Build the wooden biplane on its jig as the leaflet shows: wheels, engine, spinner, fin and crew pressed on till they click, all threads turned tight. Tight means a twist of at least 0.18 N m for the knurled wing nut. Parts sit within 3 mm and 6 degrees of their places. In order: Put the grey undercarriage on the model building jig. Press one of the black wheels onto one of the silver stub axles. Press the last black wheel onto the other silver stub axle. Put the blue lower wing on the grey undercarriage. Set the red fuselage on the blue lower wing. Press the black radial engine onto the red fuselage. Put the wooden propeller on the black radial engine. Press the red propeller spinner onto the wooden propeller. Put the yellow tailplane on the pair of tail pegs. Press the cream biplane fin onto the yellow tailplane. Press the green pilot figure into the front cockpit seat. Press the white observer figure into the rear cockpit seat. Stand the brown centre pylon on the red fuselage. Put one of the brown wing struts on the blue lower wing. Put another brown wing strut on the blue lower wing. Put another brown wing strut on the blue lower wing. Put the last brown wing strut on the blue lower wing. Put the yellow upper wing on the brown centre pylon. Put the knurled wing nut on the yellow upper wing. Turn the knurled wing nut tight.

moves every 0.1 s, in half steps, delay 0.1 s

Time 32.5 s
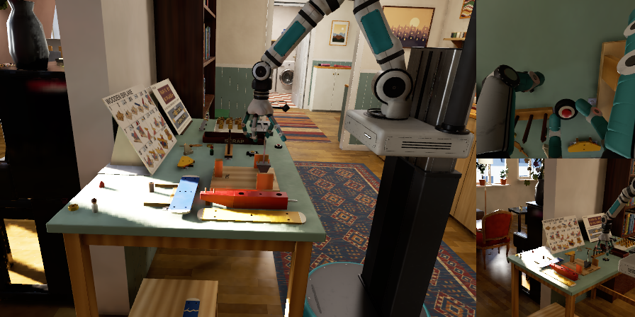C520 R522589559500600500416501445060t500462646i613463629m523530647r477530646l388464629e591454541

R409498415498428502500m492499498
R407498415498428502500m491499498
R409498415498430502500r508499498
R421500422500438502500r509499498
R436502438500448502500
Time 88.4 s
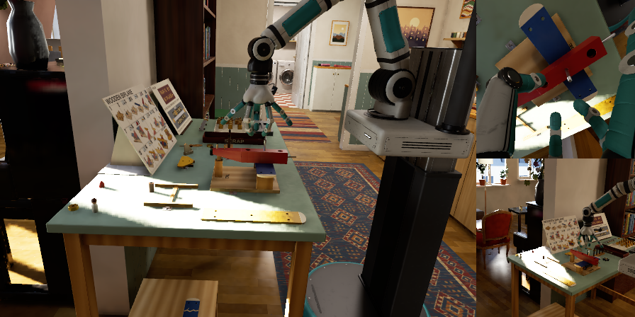C520 R518570511502600500500500400055t500465647i613463629m521529647r479529646l387464629e600449525

R503496518500506500500t500497499m502502500r498502500
R505492540500514500500t500494499m503504500r497505500
R506486574500524500500t500495500m503504500r497504500
R507482600500534502500
R508484618500540502500
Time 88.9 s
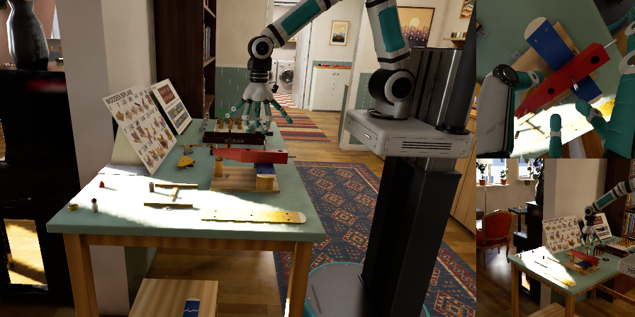C520 R518568519502600500489500401063t500460646i613463629m523532647r477532646l387464629e601449527

R508490624502542500500
R508500626502542500500
R508514624502542500500
R508540616502538500500
R507566604502534502500
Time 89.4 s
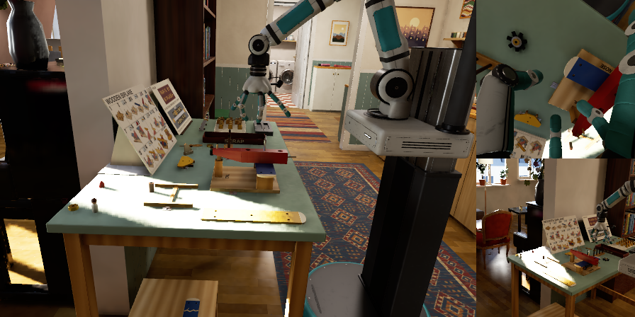C520 R520568552501600499452500412066t500459647i613463629m524533647r476533646l387464629e602448536

R505586588502530502500
R504598574502526500500
R504600562502522500500
R504592552502518502500
R505570532502510502500
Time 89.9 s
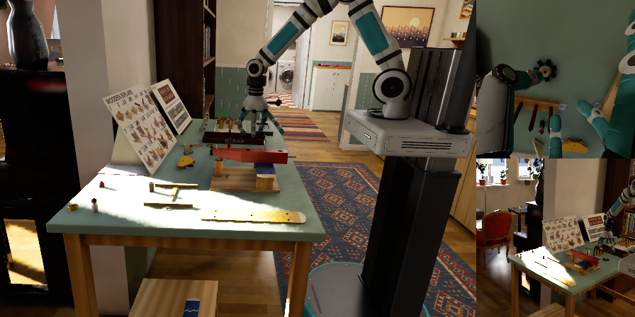C520 R520591575501600499430500428066t500459647i613463629m524533647r476533646l387464629e588457548

R504546512
R502522500
hold
hold
hold
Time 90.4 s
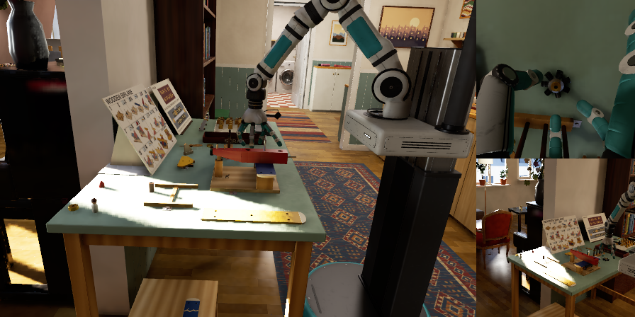C520 R521602580500600500427500432066t500459647i613463629m524533647r476533646l387464629e582462552

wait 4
R500500498
hold
R502498500
hold
R502504500500502500500
R502514500
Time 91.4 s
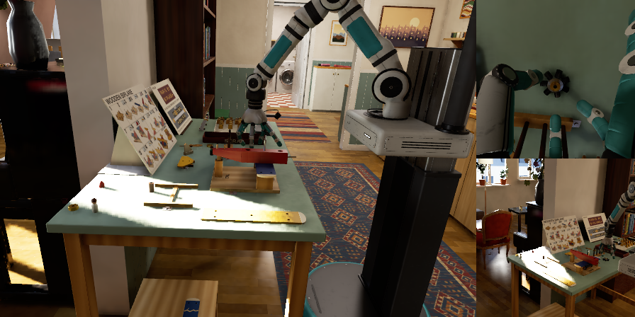C520 R521602579500600500427500432066t500459647i613463629m524533647r476533646l387464629e582462552

R502528502500502500500
R502540502
R502540500
R502528500
R502514500
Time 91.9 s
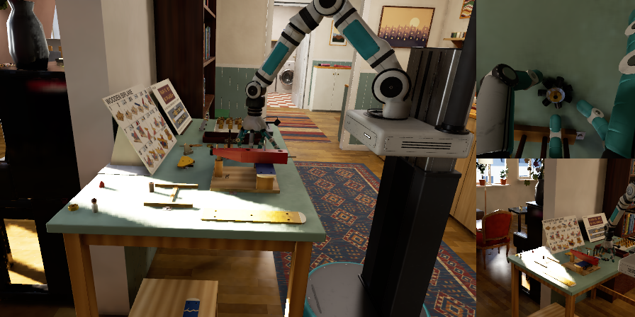C520 R521610579500600500426500433066t500459647i613463629m524533647r476533646l387464629e577467554

hold
R502500500
Rt500502500m499499500r501499500
Rt500506500m497496500r503496500
Rt500509500m495493500r505493500
Rt500510500m493491500r506492500
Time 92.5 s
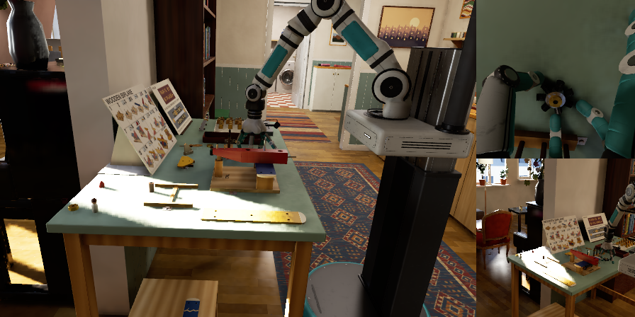C520 R521612579500600500426500433060t500463647i613463629m523531647r478531646l387464629e576468555

Rt500511500m493490500r507491500
Rt500502499m498498500r501499500
Rt500506496i498501502m497496497r503496497l502500502
Rt500511494i496501504m495493495r505493495l506502505
Rt500515494i494502505m493491495r507490495
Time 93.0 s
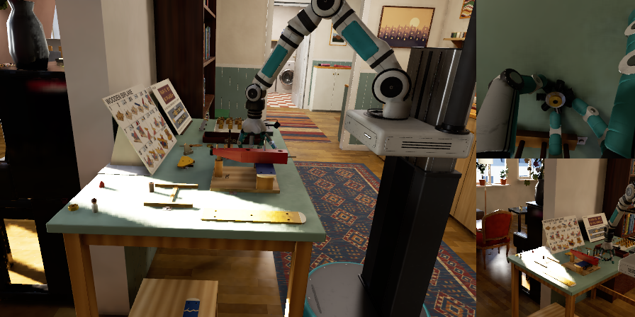C520 R521612579500600500426500433050t500468647i612464630m520527647r480527647l388464630e576467555

Rt500513495i494502505l506502505
R502498500i494502505l506502505
R502490500i494502505l506502505
R502478500i494502504l506502504
R502454500i494502504l506502504
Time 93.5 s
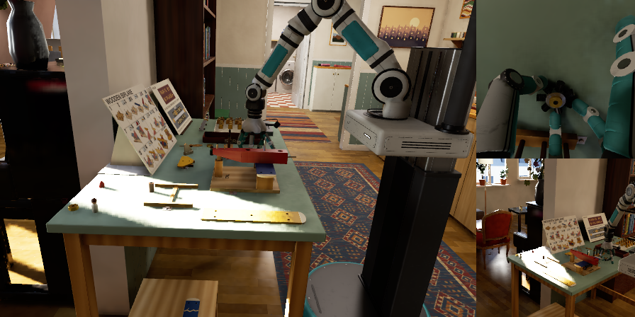C520 R521611579500600500426500433049t500469646i603467637m519527646r480527646l398467638e576467555

R502436500i494502504l507502504
R502438500i493502504l507502504
R502454500i493502504l506502503
R500474500l505502503
Ri495502502l504501502
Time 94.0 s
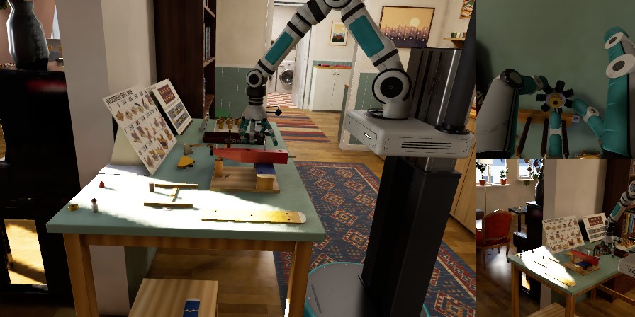C520 R521598579500600500426500433049t500469646i593470643m519527646r480527646l407470643e584460551

hold
hold
R500490488
R495476474
R488456450
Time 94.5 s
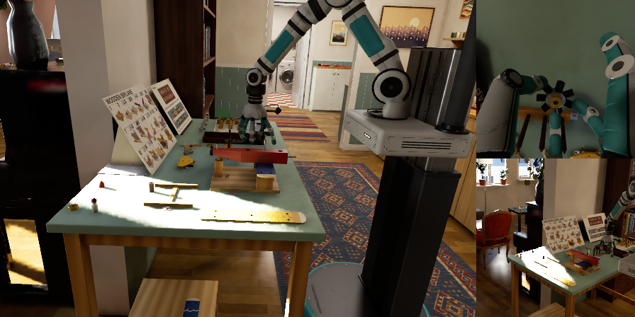C520 R520596578500600500426500433049t500469646i589471645m519527646r480527646l410471645e584460551

R482442429
R477432415
R475428409
R475428407
R475434405
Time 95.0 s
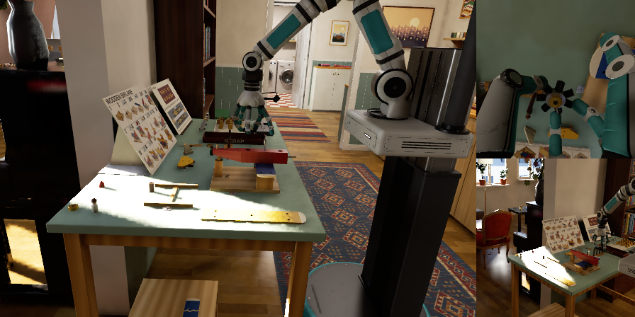C520 R514579556500600501426501433049t500469646i589471645m519527646r480527646l410471645e591454540

R473442399
R471452395
R471464393r508491496
R470474389
R468484387
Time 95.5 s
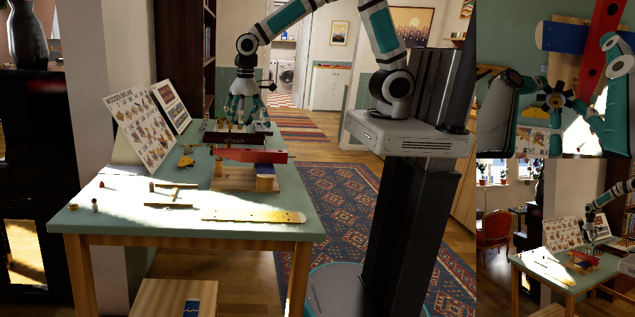C520 R507566527500600501426501433049t500469646i589471645m519527646r480527646l410471645e594451530

R468492387
R468496387
R470498387
R470500387
R468502387
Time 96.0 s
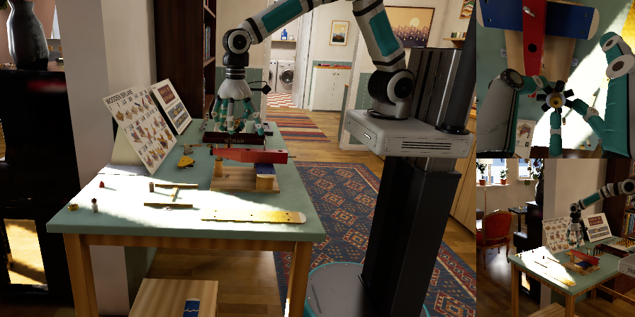C520 R498565496501600501426501433049t500469646i589471645m519527646r481527646l410471645e587456519

R468504387
R470506387
R470506389
R468506389
R471506395
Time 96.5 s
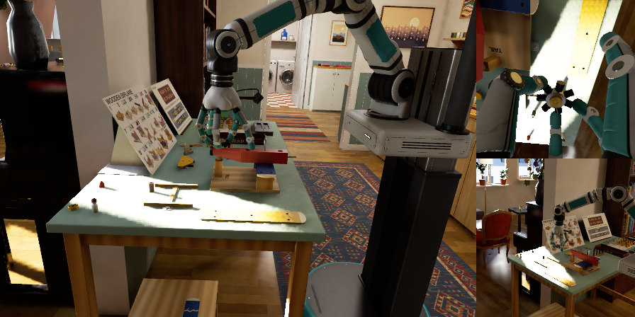C520 R489567464501600501426501433049t500469646i589471645m519527646r481527646l410471645e577467505

R475508405
R482504431
R491502456
R497498482
hold
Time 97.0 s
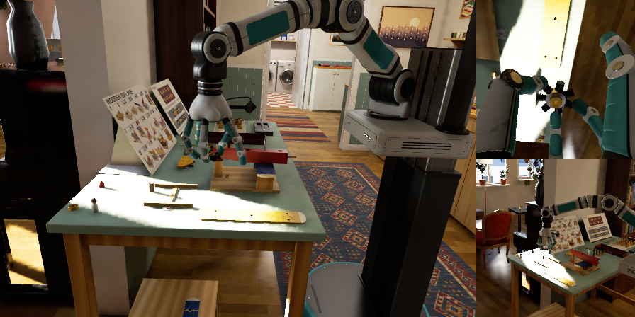C520 R484569444501600501426501433049t500469646i589471645m519527646r481527646l410471645e569480494

hold
hold
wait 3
R502496504
hold
hold
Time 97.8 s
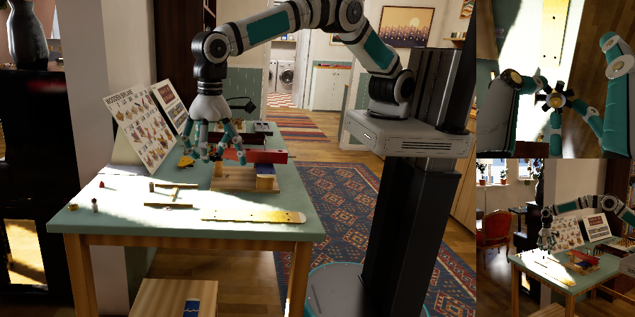C520 R484569444500600500426500433049t500469646i589471645m519527646r481527646l410471645e569481494

hold
B499499500
B495494500
Rm492492496 B489488500
B483481500
B477475500
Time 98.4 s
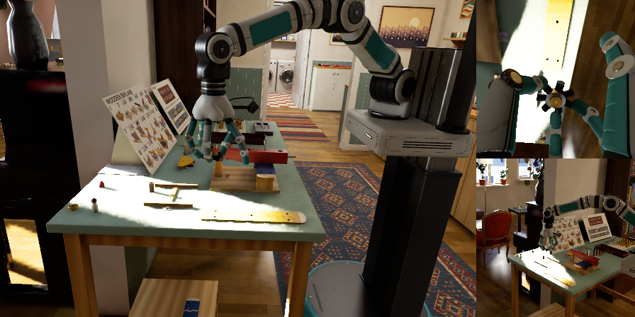C520 R487569447500600500426500433049t500469646i589471645m519527646r481527646l410471645e572480496

B472469500
B468464500
B464460500
B460456500
B458453499
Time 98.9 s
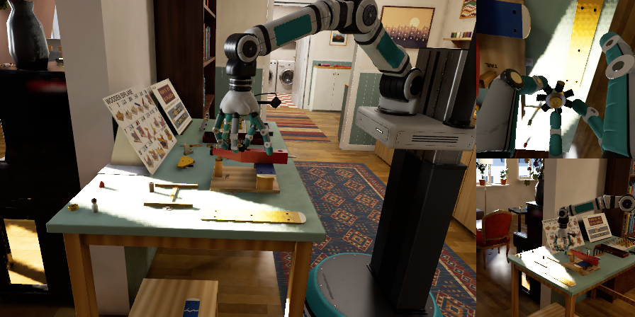C520 R504569466500600500426500433049t500469646i589471645m519527646r480527646l410471645e588480514

B456450499
B454449500
B453448500
B453448500
R502498502 B454449500
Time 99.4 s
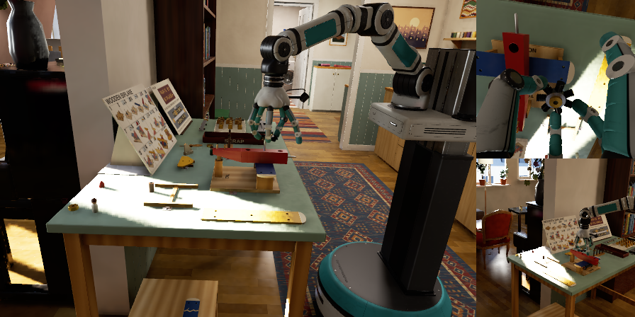C520 R529568494500600500426500433049t500469646i589471645m519527646r480527646l410471645e612480541

B456451500
B458453500
B461457500
B465461500
B469465500
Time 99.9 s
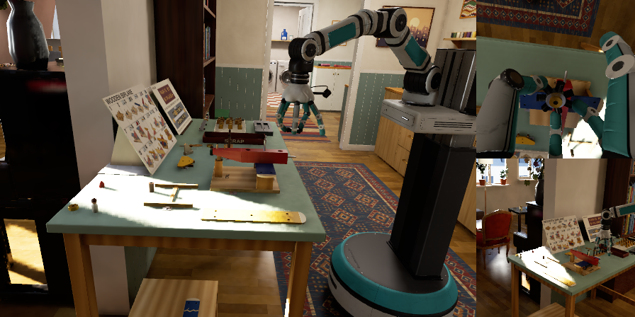C520 R552568519500600500426500433049t500469646i589471645m519527646r480527646l410471645e636481566

B474470500
B479477500
Rt500512495m493491495r507490495 B484483500
B490489500
hold
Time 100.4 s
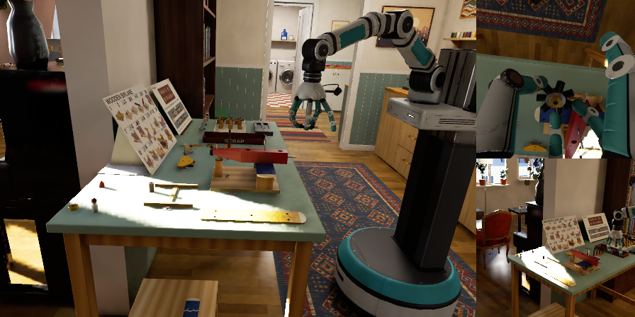C520 R565569532500600500426500433049t500469646i589471645m519527646r480527646l410471645e649481581

hold
hold
hold
hold
hold
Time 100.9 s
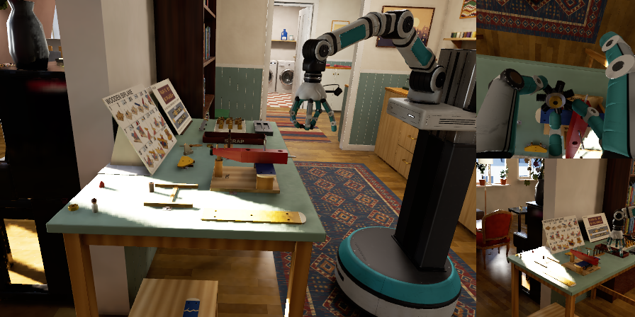C520 R565569532500600500426500433049t500469646i589471645m519527646r480527646l410471645e650481582

Rm494491497r508490496
hold
hold
hold
R504496500500492506500
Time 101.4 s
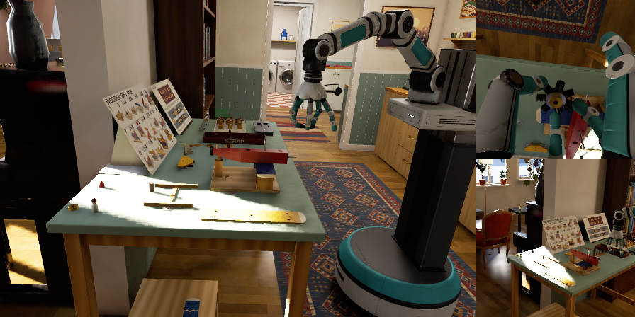C520 R565569533500600500426500433049t500469646i589471645m520527646r481527646l410471645e650481582

R504498496500482512500
R504498492503466520500
R504498490507452528500
R506496486511442534500
R505496484515440536500
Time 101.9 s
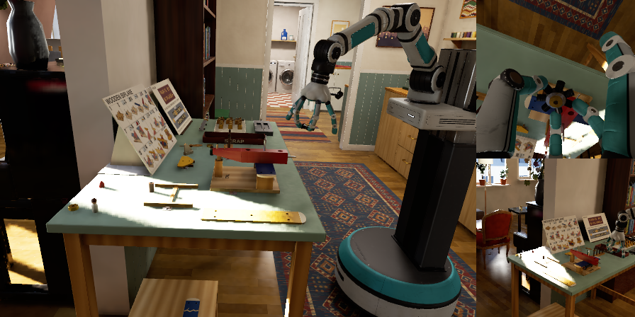C520 R565569530483598501450492414049t500469646i589471645m520527646r481527646l410471645e656475582

R505498484519440537500
R505498484523440537500
R505498484527442537500
R505498484531446537500
R505500484535450535500
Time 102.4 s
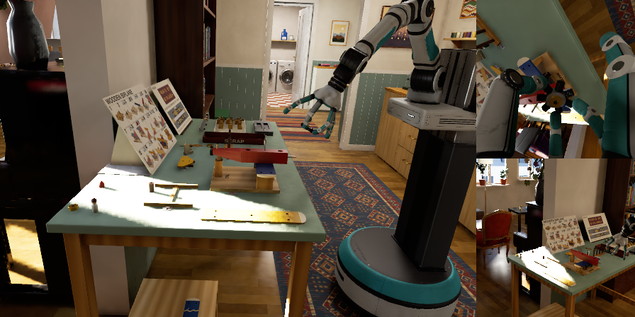C520 R564569525449586501506505400049t500469646i589471645m520527646r481527646l410471645e666467581

R503500484537452535500
R503500484541454535500m492491496r508490495
R503500484545456537500
R503506484549460536500
R503512484551462536500
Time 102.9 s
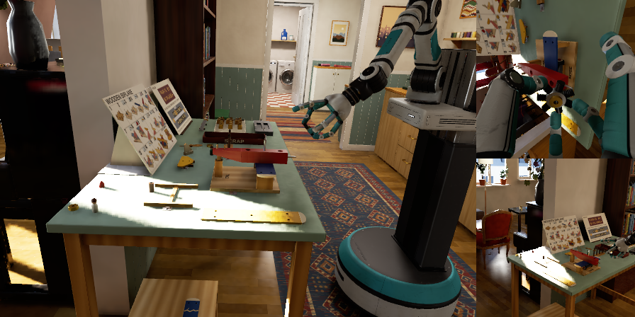C520 R564569520423564502538549422049t500469646i589471645m519527646r481527646l410471645e670466577

R503520484553464536500
R503530482555468536500
R501542482557474536500
R501552482559478538500
R503560484561482538500
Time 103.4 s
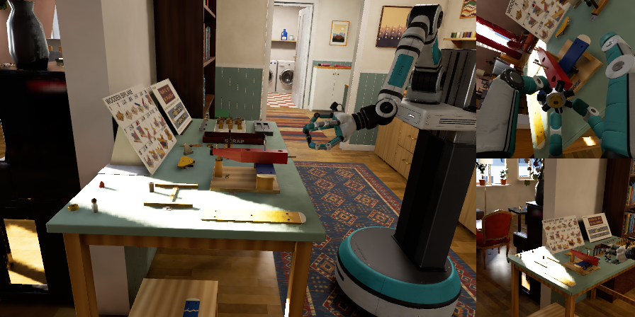C520 R564577515406534503532590471049t500469646i589471645m519527646r481527646l410471645e668477566

R503564484561486536500
R500558488555490530500
R494548492545494525500
R482530497529498517500
R474512501512500510500
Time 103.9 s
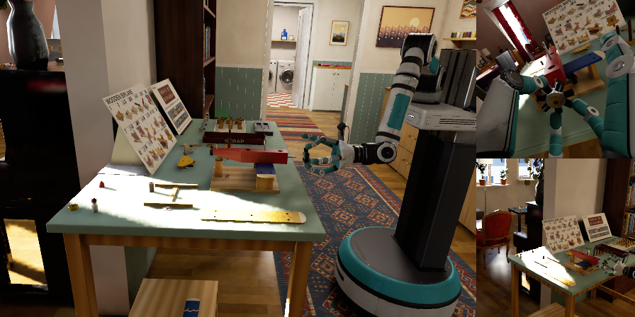C520 R563592511400505502505598521049t500469646i589471645m519527646r481527646l410471645e661501554

R480500503
hold
hold
hold
R496498502
R492498502
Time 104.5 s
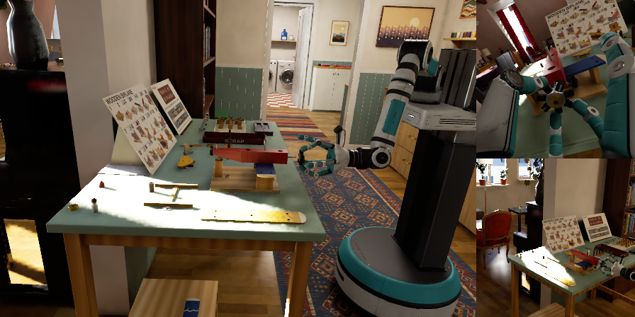C520 R559593511400502502503597524049t500469646i589471645m519527646r481527646l410471645e659506553

R490496502
R492496502
R494498502
R494498502
Rt500511496r507490495
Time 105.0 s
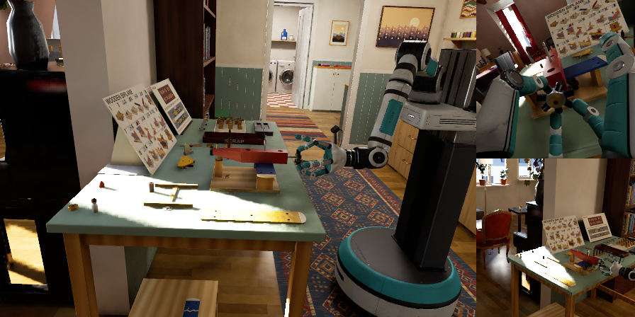C520 R556593511400502503503597524049t500469646i589471645m519527646r481527646l410471645e657507554

hold
hold
R490496502
R480496503
R476498503
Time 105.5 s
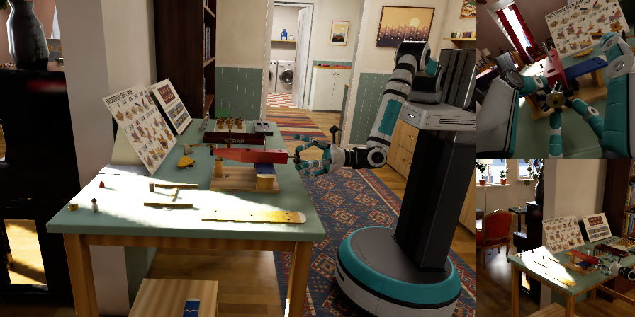C520 R555593511400502502503597524049t500468646i589471645m519527646r481526646l410471645e657508554

R478498503
R482496503
R486496502
R492496502
R496498502
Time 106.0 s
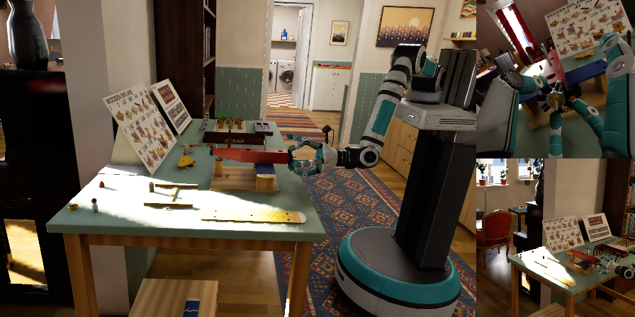C520 R549593511400502503503597524049t500468646i589471645m519527646r480526646l410471645e654510556

R496498502
R496498502
hold
R498496502
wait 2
R502498502
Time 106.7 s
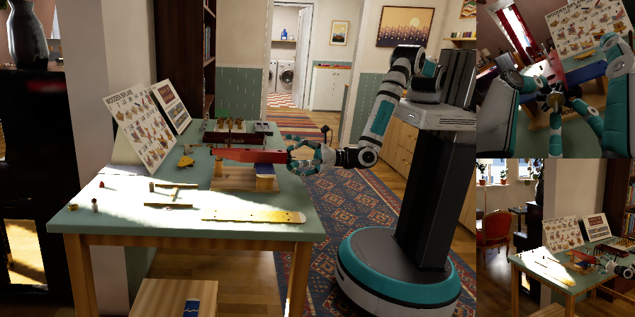C520 R548593511400502502503597524049t500468646i589471645m519527646r481526646l410471645e654511556

R506498502
R508496502
R510496504
hold
R506496502
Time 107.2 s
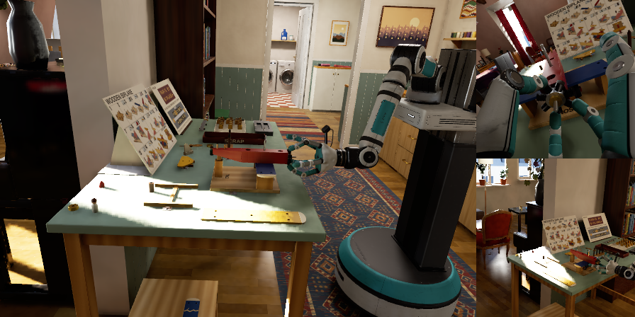C520 R549593511400502502503597524049t500468646i589471645m519527646r480526646l410471645e654510556

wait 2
R502498500t500515494i501499500m491489494r510488494
R500498500r509489494l499500499
R500498500t500505498i501500500m497496498r503496498l499500500
Rt500499500i499501500m500501500r499500500l499500500
Rt500499500m500501500r499501500l501500500
Rt500499500m500501500
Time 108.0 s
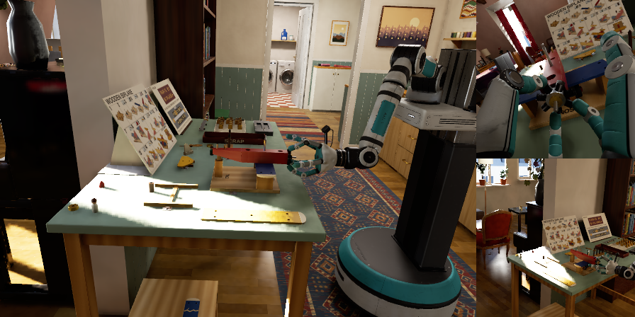C520 R549593511400502502503597524052t500467647i589471645m520528646r479528646l410471645e654511556

Rt500499500m501501500r500501500
Rt500497500i502499499m502502500r498502500l498499499
Rt500492500i509497496m504505500r496505500l492497496
Rt500493500i512496493r497505500l485495491
Rt500496500i515495490m502503500r498503500l484495490
R504496502i514495490l486496490
R516496501i511496492l491498493
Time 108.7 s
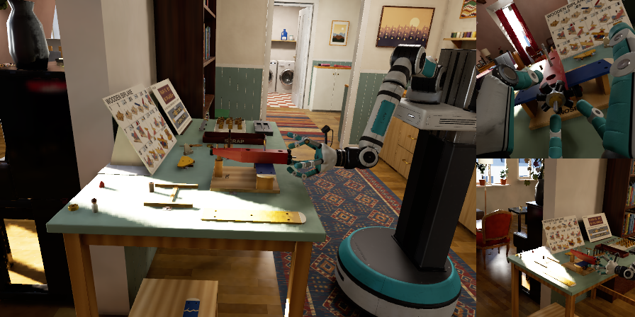C520 R549593511400502502503597524066t500459647i600468638m524533647r476533646l398466637e654511556

R528496501i507498495l494499495
R536496501i503499497
R536496501l498499498
R522496501i501499499
Ri502499498
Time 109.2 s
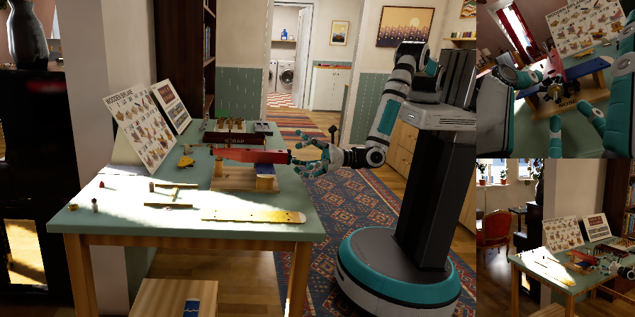C520 R555592511400502502503597524066t500459647i610464632m524533647r476533646l388464630e657508554

hold
R502498502i502500498
R504496504500500498500t500502500m499499500r501499500
R506488508500500490500t500506500i501500499m497496500r503497500
R507478516497500478500t500509500m495493500r505494500
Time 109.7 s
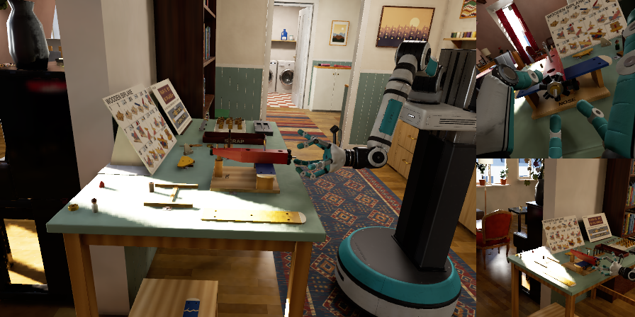C520 R556592511400503502503597524065t500459647i612464629m524533647r476533646l387463629e657507554

R511464530497500464500t500510500m494491500r506492500
R515454540498500450500t500511500m493490500r507491500
R515450542498500446500t500511500m493490500r507491500
R515454540498500448500t500506500m495494500r507491500
R513458538498502450500t500505500m497496500r503496500
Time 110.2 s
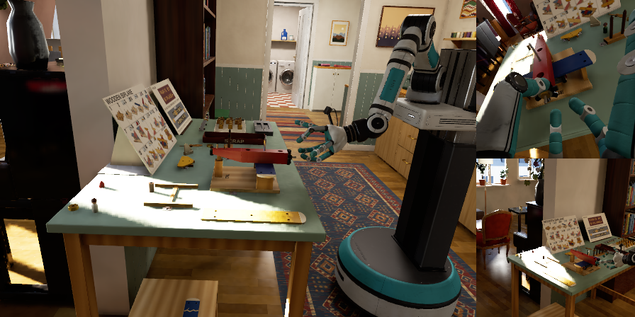C520 R559584518407537502537590523037t500475647i613464629m516521647r484522647l387463629e662483565

R513460532499502456500t500503500m498497500r503496500
R511466528499500462500t500506498i499500501m497496498r502497498l501500501
R511470526499500466500t500501500i500499500m499499500r500499500l499500500
R509470526499500468500m499499500r500499500
R509472526499500468500
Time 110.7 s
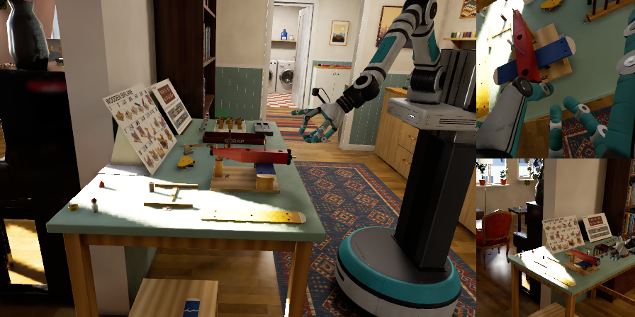C520 R563576527428570502568570522022t500482646i613463629m511516646r489516646l387463629e667468578

R509472526499500466500i500501500
R509470526499500464500
R511470526499500464500
R511470528499500464500i502499498
R511466532499500458500i502499498
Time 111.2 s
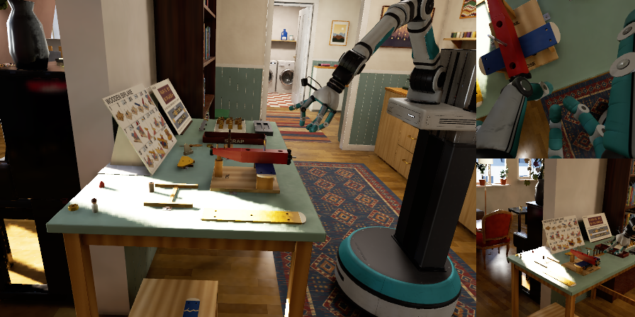C520 R565569533453588501586546521023t500480647i611465631m511516647r488516646l388464630e667464585

R513458540498500446500i503499497
R515456542498500442500i502499498
R513464532498498454500
R509478520499498472500
R506490512
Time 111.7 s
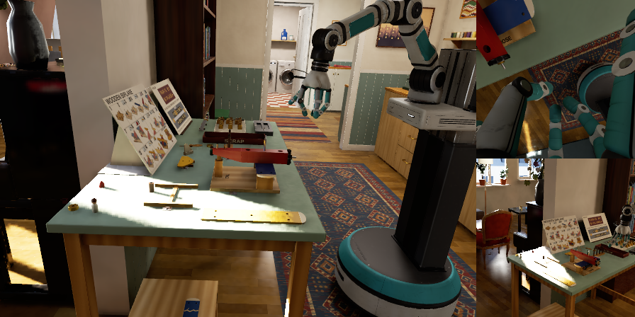C520 R569559542495600500597505522023t500480647i612463630m511515647r488516646l388464630e659468589

hold
hold
hold
hold
hold
B503502500
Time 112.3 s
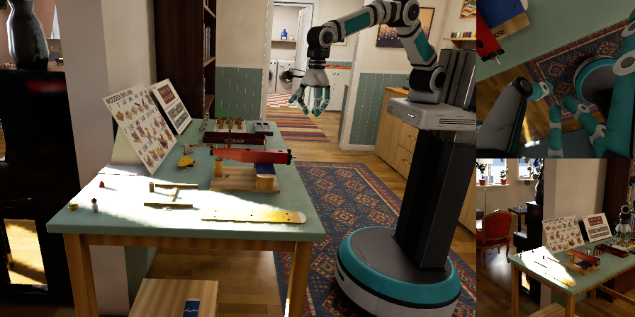C520 R569558543500600500598500522023t500480647i613463629m511515647r488516646l388464630e657470589

B508506500
B514511500
B521516500
B527521500
B532526500
